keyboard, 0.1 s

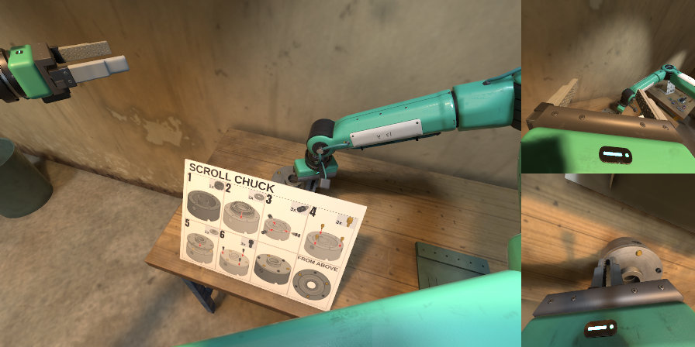R 151 604 447, 0 100 0, -98 0 -18, 9. L -247 182 405, 80 7 60, 60 -14 -79, 110. Base. Camera 690, 0 76 64, 100 0 0

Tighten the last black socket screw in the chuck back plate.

R> e13 x9
